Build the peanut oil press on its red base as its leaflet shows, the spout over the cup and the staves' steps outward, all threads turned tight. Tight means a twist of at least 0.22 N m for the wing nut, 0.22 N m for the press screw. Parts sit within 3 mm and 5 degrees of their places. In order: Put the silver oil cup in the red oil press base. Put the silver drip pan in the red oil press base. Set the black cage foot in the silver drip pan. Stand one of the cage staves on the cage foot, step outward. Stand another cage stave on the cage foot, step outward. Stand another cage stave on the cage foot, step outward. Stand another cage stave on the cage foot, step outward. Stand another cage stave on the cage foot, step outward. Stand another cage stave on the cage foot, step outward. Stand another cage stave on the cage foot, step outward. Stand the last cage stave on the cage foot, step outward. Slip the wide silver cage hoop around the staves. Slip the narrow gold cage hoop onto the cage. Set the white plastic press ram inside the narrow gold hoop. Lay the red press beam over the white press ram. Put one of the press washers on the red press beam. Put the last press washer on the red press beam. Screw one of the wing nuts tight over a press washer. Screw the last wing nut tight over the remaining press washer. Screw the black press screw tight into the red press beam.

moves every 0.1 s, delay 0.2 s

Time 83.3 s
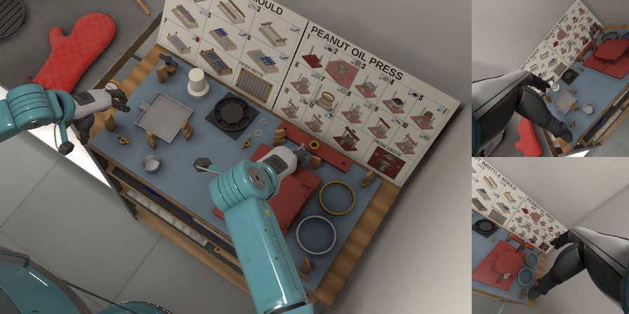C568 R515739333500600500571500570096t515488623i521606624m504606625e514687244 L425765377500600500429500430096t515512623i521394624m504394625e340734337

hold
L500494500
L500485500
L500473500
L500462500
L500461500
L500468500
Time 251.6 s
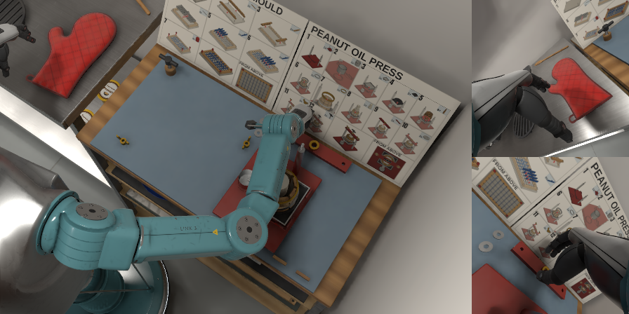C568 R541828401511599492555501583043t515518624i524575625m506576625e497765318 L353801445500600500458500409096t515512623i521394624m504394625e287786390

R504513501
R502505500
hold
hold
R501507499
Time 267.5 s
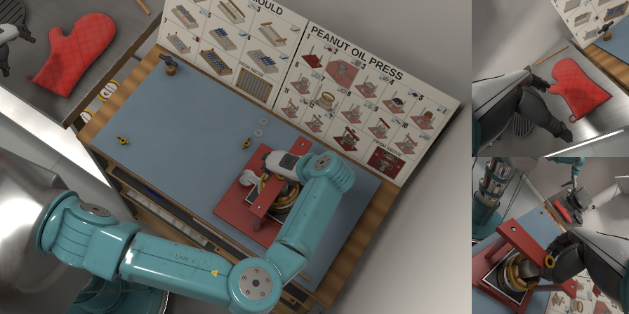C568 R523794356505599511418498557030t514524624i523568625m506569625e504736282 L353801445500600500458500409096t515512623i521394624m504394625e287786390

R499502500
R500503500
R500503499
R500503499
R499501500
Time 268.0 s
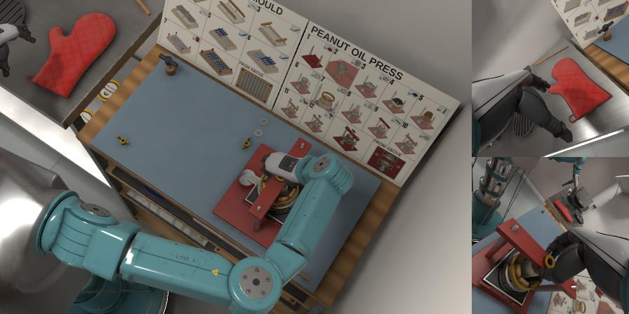C568 R523797356505599511418498557030t514524624i523568625m506569625e504737283 L353801445500600500458500409096t515512623i521394624m504394625e287786390

R499499500
R499497500
hold
hold
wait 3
R500500500t502521495i499490498m500490497
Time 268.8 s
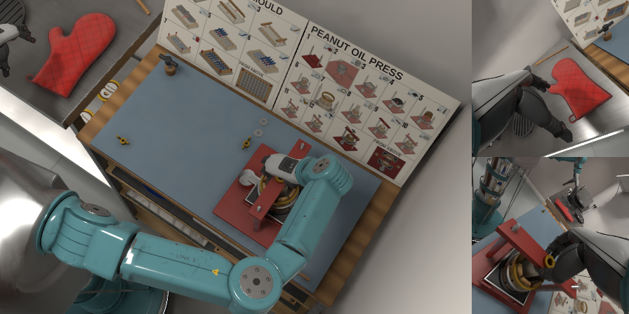C568 R523798356506599511418498557030t514524624i523568625m506569625e504737283 L353801445500600500458500409096t515512623i521394624m504394625e287786390

Rt500505499i500498499m500498499
Rt500499500i500501500m500501500
Rt500499500i500501500m500501500
Rt500499500i500502500m500502500
Rt500498500i500502500m500502500
Rt500493500i500507500m500507500
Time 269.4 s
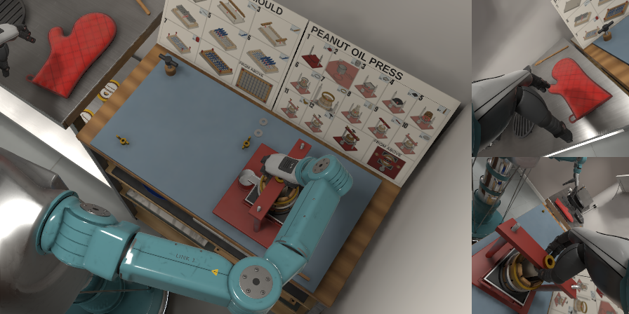C568 R523798356506599512418498557035t514521624i523571625m506571626e504737283 L353801445500600500458500409096t515512623i521394624m504394625e287786390

Rt501494500i500505500m500505500
Rt501497500
Rt501500500
R500499500m501500500
R500496500
R500492500
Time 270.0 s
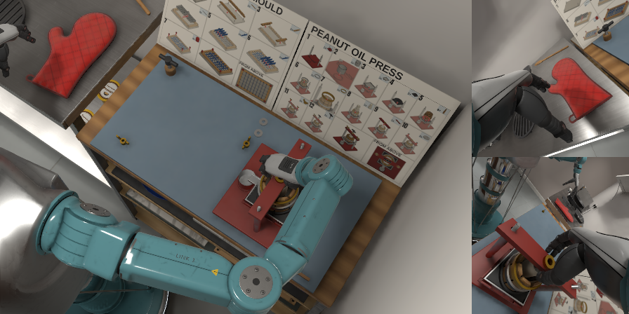C568 R523798356506599512418498557045t515516624i523576625m506577626e504737283 L353801445500600500458500409096t515512623i521394624m504394625e287786390

R500488500t500501500
R500486500
R500487500
R500489500
R500493500
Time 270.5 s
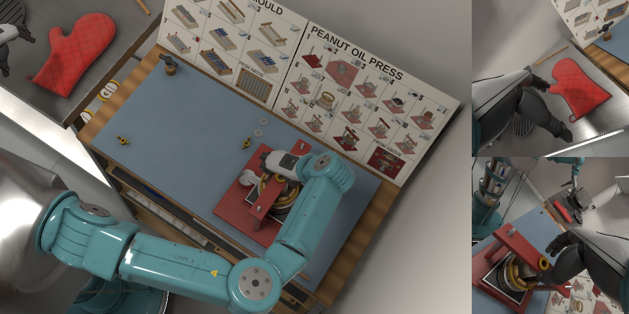C568 R523792356506599512418498557045t515517624i523576625m507576626e504735282 L353801445500600500458500409096t515512623i521394624m504394625e287786390

R500496500
hold
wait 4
R500501500
hold
hold
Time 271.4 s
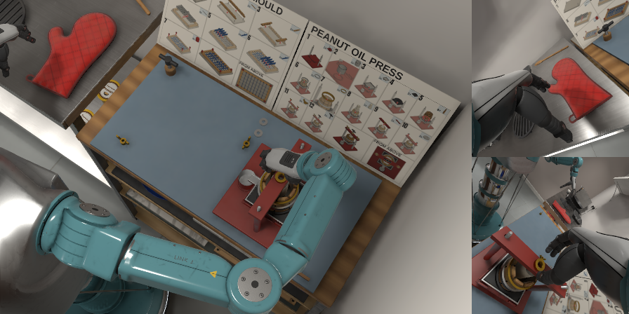C568 R523790356506599512418498557045t515517624i523576625m507576626e504734282 L353801445500600500458500409096t515512623i521394624m504394625e287786390

hold
Ri500501500
Rt500496501i499506501m499494497
Rt500486501i497516501m498481485
Rt500478500i495522500m499470467
Rt501476498i495519498m500476459
Ri495514497m501487469
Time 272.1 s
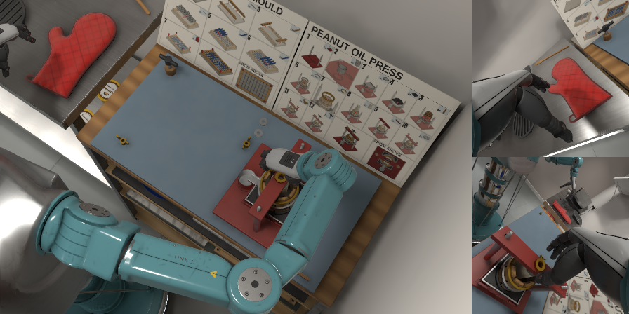C568 R523790356506599512418498557055t515504626i521592627m505556609e504734282 L353801445500600500458500409096t515512623i521394624m504394625e287786390

Rt500492498m501497482
Rm501499492
Ri499500500
R500497500500501500500t500508501i499496501
R499486500t500513502i500491502
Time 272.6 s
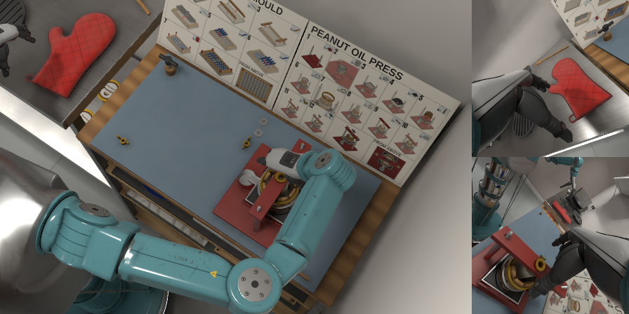C568 R523790356506599512418498557072t515488623i516606624m506544575e504734282 L353801445500600500458500409096t515512623i521394624m504394625e287786390

R497477501500502500500t500514499i500489501
R491477503499506500500t500512494i500487497
R484485506499512500500t500511489i500488492
R474500509499519500500t501511484i500488485
R466514511499525501500t501510487i501489485
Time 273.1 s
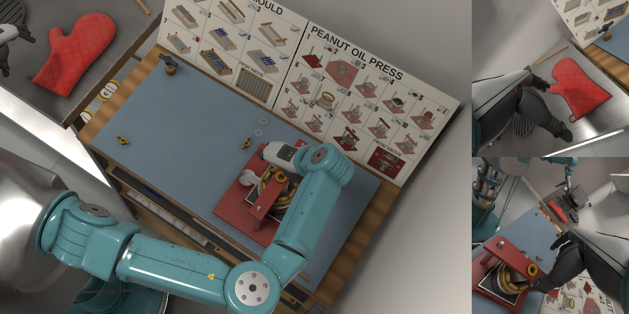C568 R520781357507599510424499565042t515508619i515587622m507543575e503728279 L353801445500600500458500409096t515512623i521394624m504394625e287786390

R461522512500529501500t500508492i501490490
R461524513500529501500t500503497i501497496
R466520511500524502500t500505500i500496500
R473516510501519502500t500501500i500499500
R476514509501517501500t500499500e503498509
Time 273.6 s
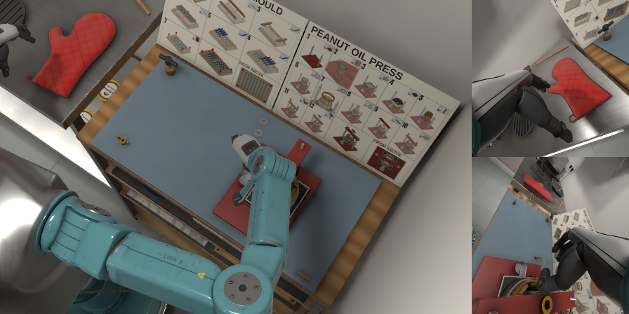C568 R501791363509600504462500592025t516519606i516575607m507543575e500715275 L353801445500600500458500409096t515512623i521394624m504394625e287786390

R476515509500517501500t500501500e505512506
R477516510500519502500i500497500m500500499
R480516511501521501500i500498500
R482518514501524500500t500500499i500499500
R483522517500528501500t501503499i501497499m500500499
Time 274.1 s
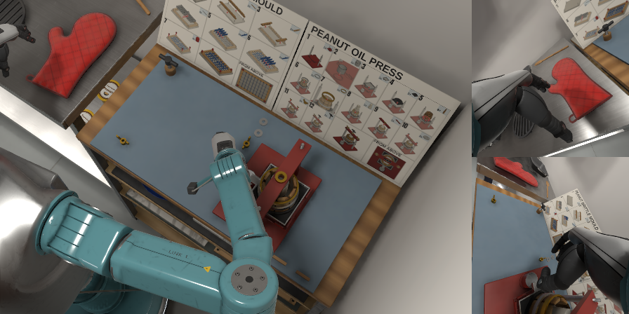C568 R488800368508600501498500600022t516521607i517572607m507543574e503724278 L353801445500600500458500409096t515512623i521394624m504394625e287786389

R487523520501531501500t500501500i500499500m499500500
R493524521501532501500t500503500i500497500m500500499
R500525522500531501500t500500501i499501501m500500501
R506526523500531501500
R512526525500531501500t500499500i500502500
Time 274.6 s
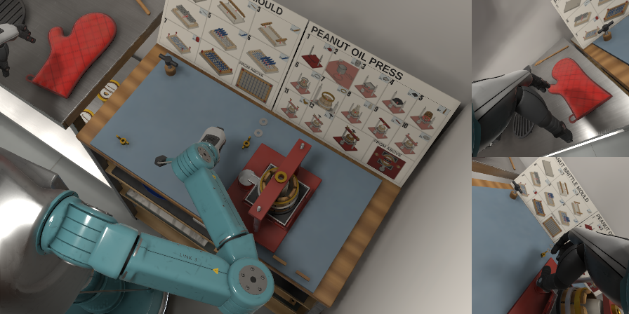C568 R484811378505600498547499589018t516523606i517570607m506543573e498762289 L353801445500600500458500409096t515512623i521394624m504394625e287786390

R518527525500531501500
R525526526500531500500
R531526527501531500500
R535526528501531500500e482516542
R536527528501531500500e482510546
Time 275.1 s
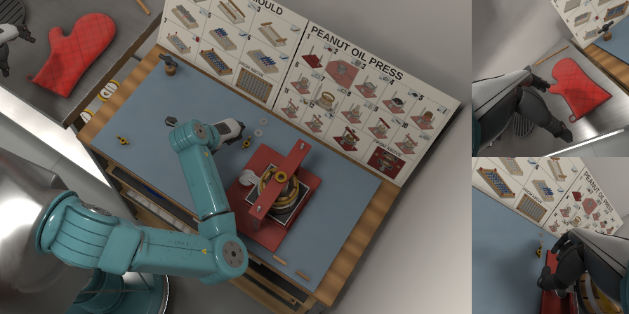C568 R494824392501600498587500549020t516522606i517571607m506543574e486781308 L353801445500600500458500409096t515512623i521394624m504394625e287786390

R535526527501530500500e481505549
R533525526501529500500
R526522520501524500500
R518519513501516499500
R511515506500509499500
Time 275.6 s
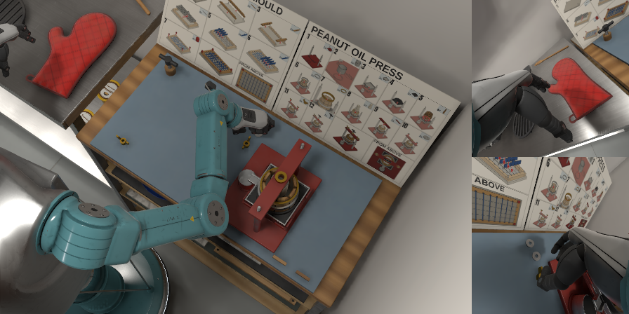C568 R510837406499600499600501499020t516522606i517571607m506543574e476783333 L353801445500600500458500409096t515512623i521394624m504394625e287786390

R505510502
R501506500
hold
hold
hold
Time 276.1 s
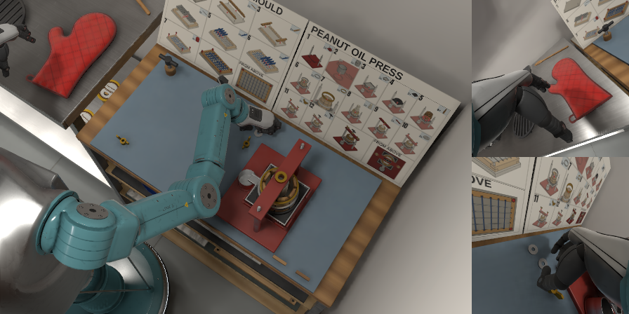C568 R513842408500600499600500491020t516522606i517571607m506543574e474782339 L353801445500600500458500409096t515512623i521394624m504394625e287786390

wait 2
R500502500501499500500
R500504500
R500505499
R499505500
R500505500
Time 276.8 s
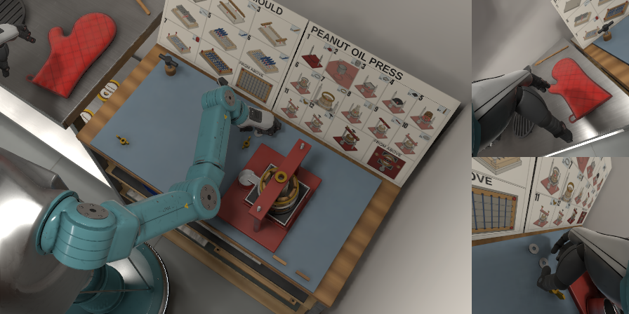C568 R513843407500600500600500492020t516522606i517571607m506543574e474783338 L353801445500600500458500409096t515512623i521394624m504394625e287786390

R500505500
R500505500
R500505500
R500505500
R500504500
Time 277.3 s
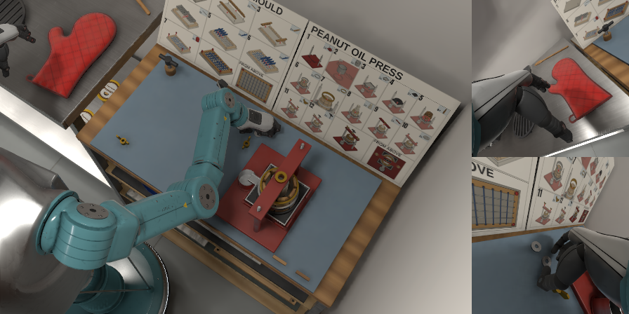C568 R513846407500600500600500492020t516522606i517571607m506543574e473783339 L353801445500600500458500409096t515512623i521394624m504394625e287786390

R500504500
R500504500
R500503500
hold
R500500500
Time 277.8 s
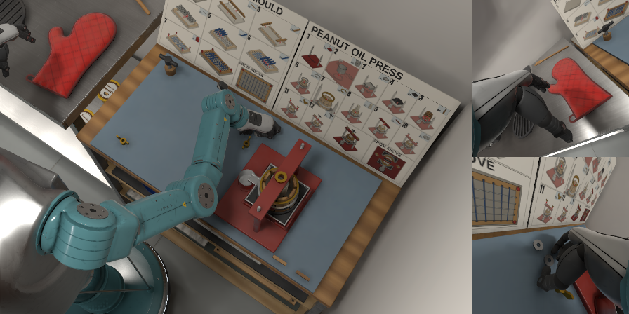C568 R513847408500600500600500492020t516522606i517571607m506543574e472783339 L353801445500600500458500409096t515512623i521394624m504394625e287786390

hold
hold
Ri499500501
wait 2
Rt500501500i500499501
Rt501505500i501495500
hold
Ri501495500
Rt500502500i500495500
Ri500495500
Rt500502500i500495500
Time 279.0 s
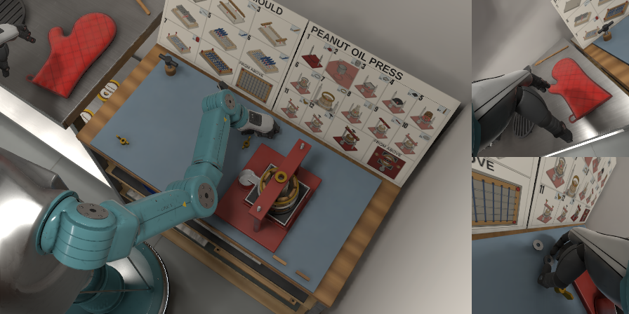C568 R513847407500600500600500492013t517527606i518566608m506543574e472783339 L353801445500600500458500409096t515512623i521394624m504394625e287786390

Rt500503500i500495500
Rt500499500i500499500
Rt500502499i500498499m500500499
Rt501504498i501497498m500500497
hold
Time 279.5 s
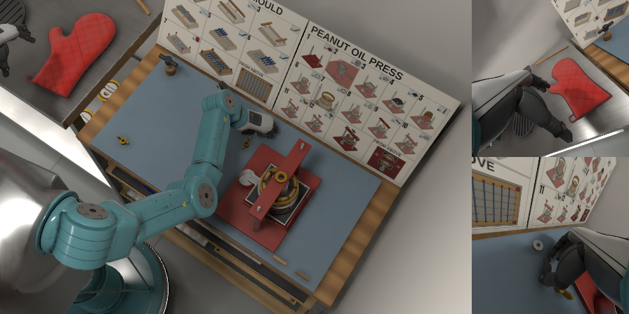C568 R513847407500600500600500492010t517528607i518561608m506543574e472783339 L353801445500600500458500409096t515512623i521394624m504394625e287786390

Rm500500497
R500498500i500495498m500500497
R500494500t500504498m500500497
R500486500
R500476500i501494497m500500497
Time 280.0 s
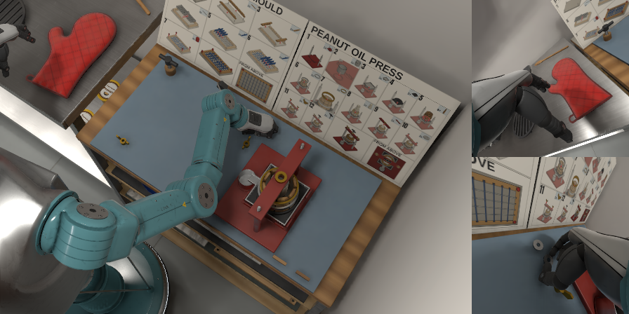C568 R513847407500600500600500492008t518529607i518562608m506544570e472783339 L353801445500600500458500409096t515512623i521394624m504394625e287786390

R502464499500499500500
R503453497500498500500
R506448493500495500500m500500497
R509447489500492500500
R513449484499488501500e526485477
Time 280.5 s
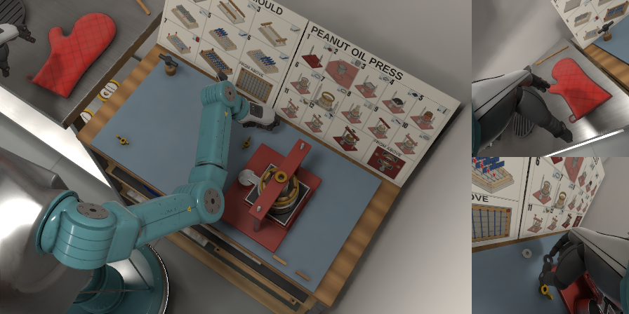C568 R514829407500600501600500494008t518530607i518562608m506544566e479781334 L353801445500600500458500409096t515512623i521394624m504394625e287786390

R517453479499485501500t500504497m500501498e529482471
R522459473500480500500
R526464467500477500500
R528467464500475501500
R529469464500474501500
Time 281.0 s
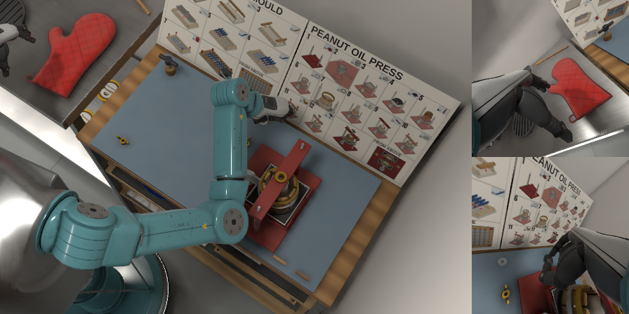C568 R523804396500600501597499522009t518530607i518562608m506545563e493772315 L353801445500600500458500409096t515512623i521394624m504394625e287786389

R527473467500475500500
R523477471500479500500
R516489479500485501500
R510503488500491501500
R505510495500496500500
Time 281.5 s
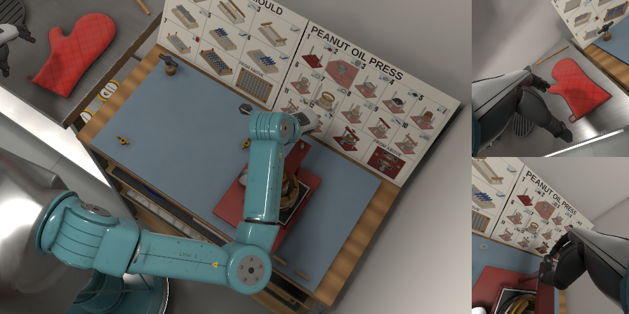C568 R536790378500600500578500562009t518530607i518562608m506545562e501758293 L353801445500600500458500409096t515512623i521394624m504394625e287786389

R502508498
R500504499
R500502500
hold
hold
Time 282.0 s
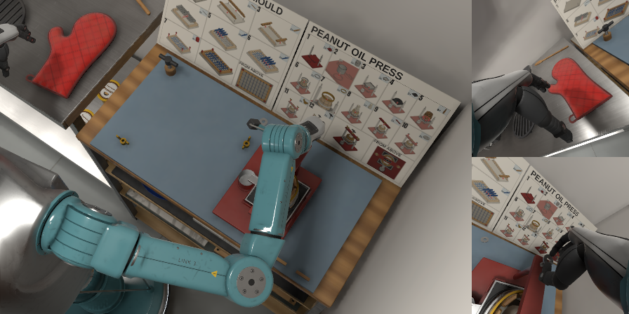C568 R538793376500600500576500565009t518530607i518562608m506545562e500757290 L353801445500600500458500409096t515512623i521394624m504394625e287786389

hold
R500500499500500501500
R499500499502500502500
R499501499503500503500
R499502499
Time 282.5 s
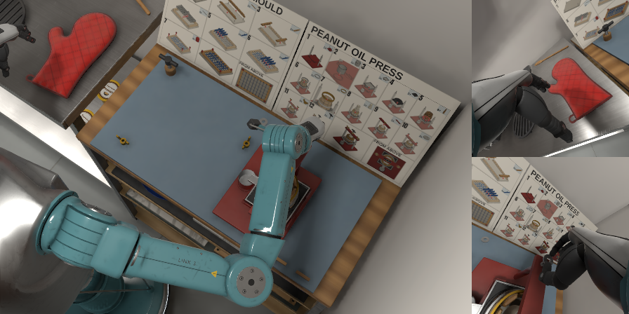C568 R537793376498600502576500565009t518530607i518562608m506545562e500757290 L353801445500600500458500409096t515512623i521394624m504394625e287786389

R500502499500500501500
R500502500
R500504500
R500505500
R500505500
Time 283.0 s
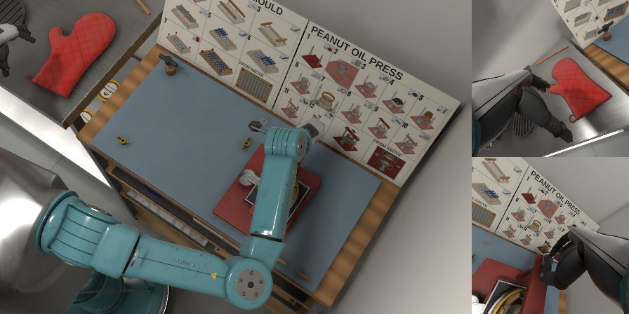C568 R537795376496600503576501565009t518530607i518562608m506545562e500758289 L353801445500600500458500409096t515512623i521394624m504394625e287786389

R500499500
hold
hold
hold
hold
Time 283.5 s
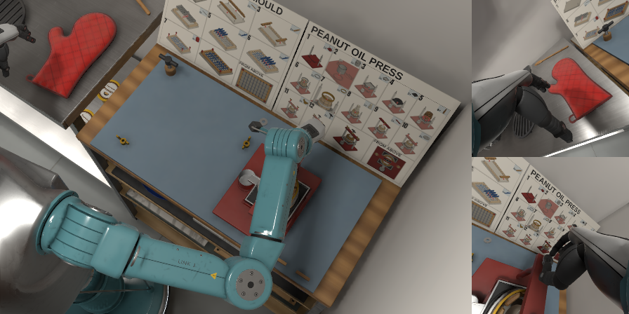C568 R537795376496600503576501565009t518530607i518563608m506545562e500758289 L353801445500600500458500409096t515512623i521394624m504394625e287786389

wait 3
R501501501
R500501501
R499501501
R498501500
hold
R499501499
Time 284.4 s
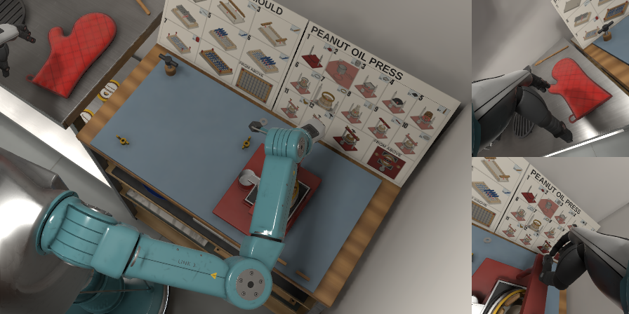C568 R537795376496600503576501565009t518530607i518563608m506545562e500758289 L353801445500600500458500409096t515512623i521394624m504394625e287786390

hold
R500501499
hold
R501500500
R501500501
